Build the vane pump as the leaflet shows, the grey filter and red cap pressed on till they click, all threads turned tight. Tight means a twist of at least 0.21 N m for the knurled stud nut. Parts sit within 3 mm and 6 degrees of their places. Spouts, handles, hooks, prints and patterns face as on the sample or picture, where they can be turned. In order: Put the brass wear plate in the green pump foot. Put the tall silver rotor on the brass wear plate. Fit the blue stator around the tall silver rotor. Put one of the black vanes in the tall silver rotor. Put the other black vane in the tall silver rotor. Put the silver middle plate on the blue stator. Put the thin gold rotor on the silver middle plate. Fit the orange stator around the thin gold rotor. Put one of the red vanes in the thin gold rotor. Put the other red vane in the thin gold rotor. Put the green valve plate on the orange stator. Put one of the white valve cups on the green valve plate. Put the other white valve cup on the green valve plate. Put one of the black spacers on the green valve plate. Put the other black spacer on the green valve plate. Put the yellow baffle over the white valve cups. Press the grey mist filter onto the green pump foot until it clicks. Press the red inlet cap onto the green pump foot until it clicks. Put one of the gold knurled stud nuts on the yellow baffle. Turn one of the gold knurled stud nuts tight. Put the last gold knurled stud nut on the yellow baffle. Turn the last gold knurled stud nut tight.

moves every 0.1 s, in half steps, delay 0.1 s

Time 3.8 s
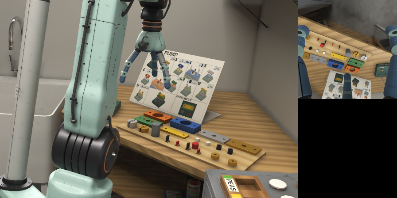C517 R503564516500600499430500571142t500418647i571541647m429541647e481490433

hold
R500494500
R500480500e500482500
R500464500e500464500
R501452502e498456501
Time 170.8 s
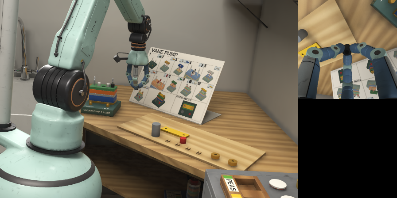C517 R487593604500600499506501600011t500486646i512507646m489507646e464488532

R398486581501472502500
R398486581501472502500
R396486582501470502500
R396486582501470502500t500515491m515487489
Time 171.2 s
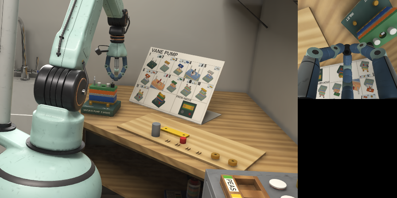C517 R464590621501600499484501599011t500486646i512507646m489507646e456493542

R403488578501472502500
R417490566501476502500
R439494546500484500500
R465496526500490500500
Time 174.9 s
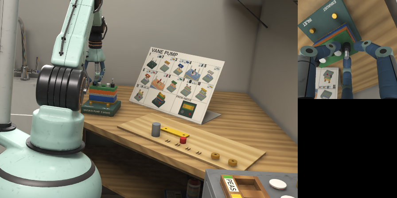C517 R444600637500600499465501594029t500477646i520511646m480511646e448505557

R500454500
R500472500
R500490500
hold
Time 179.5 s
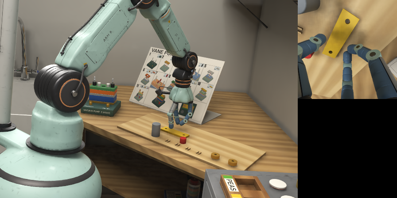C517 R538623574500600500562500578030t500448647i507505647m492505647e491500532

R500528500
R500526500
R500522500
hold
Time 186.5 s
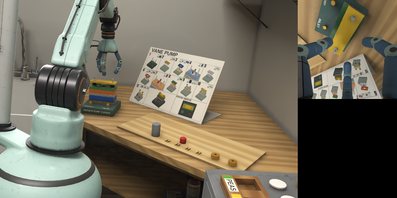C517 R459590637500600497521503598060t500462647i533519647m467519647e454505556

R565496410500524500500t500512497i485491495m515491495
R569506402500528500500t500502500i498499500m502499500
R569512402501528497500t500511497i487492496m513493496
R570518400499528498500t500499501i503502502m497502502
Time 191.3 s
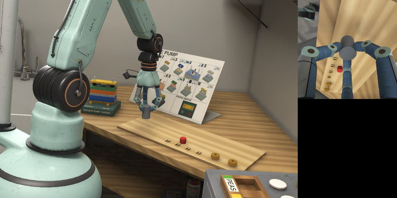C517 R500605574501600499573500568025t500480646i518511646m482510646e465482520

R405474581501476502500
R406478583501476502500
R405482584499476503500
R405486584499476503500
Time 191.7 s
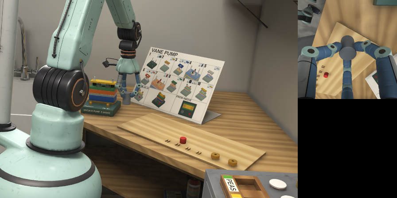C517 R481599589501600500562500579025t500480646i518511646m482510646e461483524

R403490585501474502500
R405494584501474502500
R405498581501476502500
R410504581501478502500
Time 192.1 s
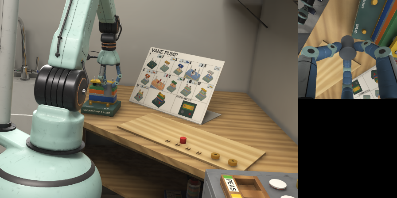C517 R460597607501600499545501589025t500480646i518511646m482510646e455487534

R426512565501480502500
R452520543501486502500
R472518524
R490508510501498502500
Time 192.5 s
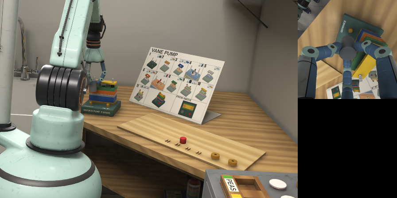C517 R444599621500600499532501595025t500480646i518511646m482510646e449494545

hold
hold
hold
hold
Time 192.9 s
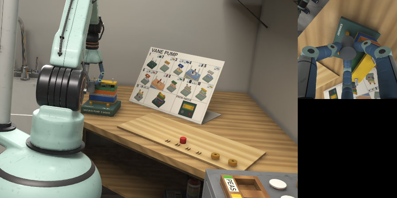C517 R443600622500600499532501595025t500480646i518511646m482510646e449495546

R500518500
R502536499i470481477m532484477
R501548497
R499550498502500499500
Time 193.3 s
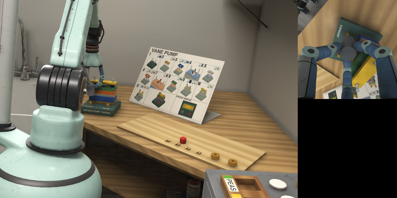C517 R443605622500600499532501595025t500480646i519511646m482511646e449496548

R499540498
R500524500
R500512500
Rt500524487m530483478
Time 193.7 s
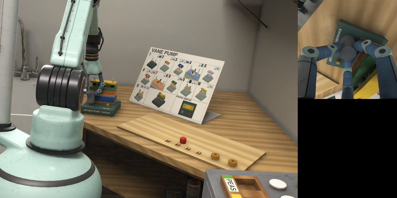C517 R443613622500600500532500595025t500480646i519510646m483511646e449499551

hold
hold
R500508500
R500518500
R500524500
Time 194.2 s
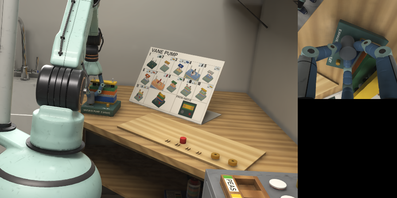C517 R443614622500600500532500595025t500480646i519510646m483511646e449500552

R500522500i468482477
R500528500
R500534500t500525486i469483479m530482479
R500532500
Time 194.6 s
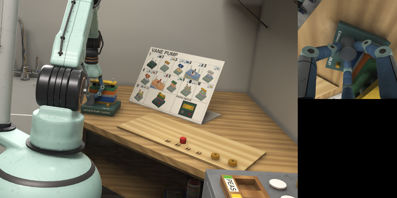C517 R443616622500600501532499595025t500480646i519510645m483511645e449501553

hold
hold
R500522500
R500512500
R500502500
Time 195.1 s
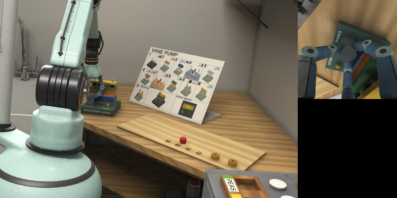C517 R443616621500600501532499595025t500480645i519511645m483511645e449501552

R500496500
R500496500
R500496500
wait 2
Rt500513494i483490491m517490491
Rt500501500i499500500m501500500
Rt500498500i502501500m498501500
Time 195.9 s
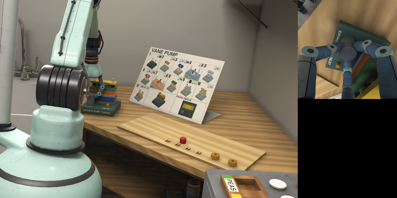C517 R443615622500600500532500595026t500479646i520511646m482511646e449500552

Rt500496500i503502500m497502500
Rt500496499i503502499m497502499
hold
Rt500498500i502501500m497502500
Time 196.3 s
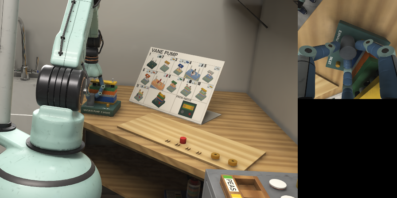C517 R443615622500600500532500595034t500475646i523513646m479513646e449500552

Rt500498501i501501501m497501501
R500488500t500498501i501501501m497501501
R500464500t500498501
R508448494
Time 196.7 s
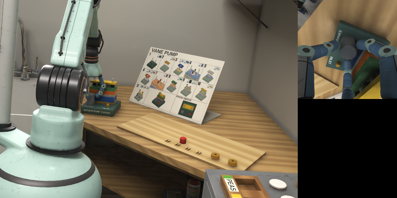C517 R443614622500600500532500595039t500473646i525514646m476514646e449500551

R524450482500498500500
R549460462500496500500
R578474440499496498500
R597486425497494499500
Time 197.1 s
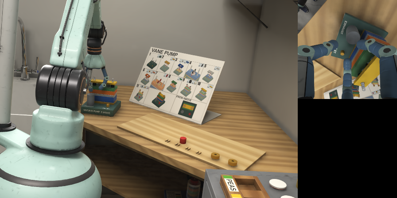C517 R448604618500600500530500595041t500472647i525514646m475515647e451494544

R603494420498494501500
R606500418500494500500
R605506419499494498500
R606508418499492498500
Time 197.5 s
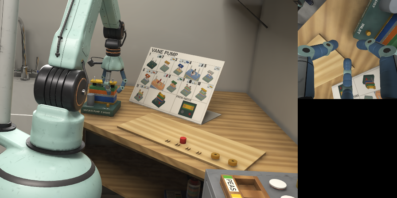C517 R470602601499600501526500597041t500472647i525514646m475515647e459487532

R605510419499492498500
R605514419499494498500
R606516418498494497500
R605518419498494497500
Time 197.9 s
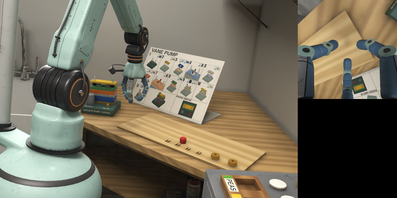C517 R493604584499600501521500598041t500472647i525514646m475515647e465484524

R605520419499494498500
R605524419499494498500
R606526421499494498500
R604530422497494499500
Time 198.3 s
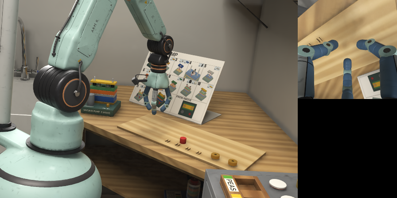C517 R519609565500600501516499599041t500472647i525514646m475515647e476486520

R599536425499494498500
R581540438499494498500
R552538460
R527530479
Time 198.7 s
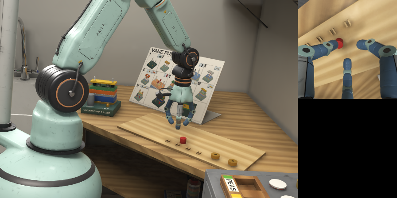C517 R537615552499600501512499599041t500472647i525514646m475515647e486490519

R511514495
hold
R500500500
hold
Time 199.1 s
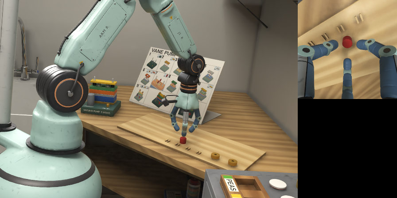C517 R540619549500600500511500599041t500472647i525514646m475515647e489492519

R500506500t500503499i497498499m503498499
R500518500t500511496i486492494m514492494
R498528501t500504499i495497499m505497499
R500530500t500511496i486492494m514491494
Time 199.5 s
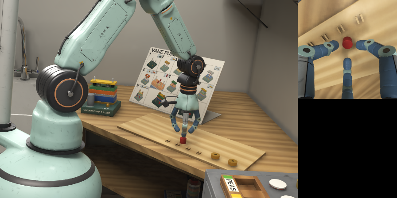C517 R540621549500600500511500599032t500475645i521512645m479512645e490493520

R500526500t500500501i500500501m500500501
R500522500t500509497i489494495m511493495
R500518500t500493503i509505504m491505504
Rt500493503i510506505m489506505
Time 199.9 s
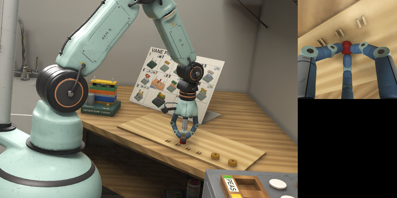C517 R540626549500600500511500599015t500482644i513507642m488507642e493496522

Rt500492504i512507506m487507506
Rt500496502i506504503m493504503
Rt500499500i501500500m499501500
Rt500507499i494496499m506497499
